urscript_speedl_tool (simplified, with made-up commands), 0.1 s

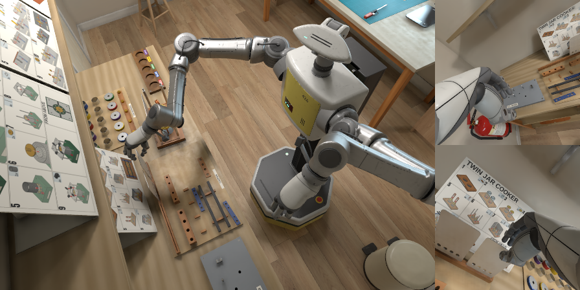R -431 1022 584, -22 97 -10, -89 -24 -39, 20, tips 16 33 135, 26 68 135, 7 69 135, -11 43 71. L 131 807 272, 0 100 0, 76 0 65, 35, tips 14 -25 134, 26 -77 136, 7 -77 135, -11 -43 71. Base. Camera 2061, -7 85 52, 100 8 0

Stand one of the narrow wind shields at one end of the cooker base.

right: speedl(in_tool([0.005, -0.014, 0.064, 0.00, 0.00, 0.00]), a=5)
right: rq_move(207)
right: set_thumb([0.000, 0.000, 0.000])
right: set_index([0.000, 0.000, 0.000])
right: set_middle([0.000, 0.000, 0.000])
right: set_ring([0.000, 0.000, 0.000])
left: speedl(in_tool([0.000, 0.000, 0.000, 0.00, 0.00, 0.00]), a=5)
left: rq_move(169)
left: set_thumb([0.000, 0.000, 0.000])
left: set_index([0.000, 0.000, 0.000])
left: set_middle([0.000, 0.000, 0.000])
left: set_ring([0.000, 0.000, 0.000])
set_base([0.000, 0.000, 0.00])
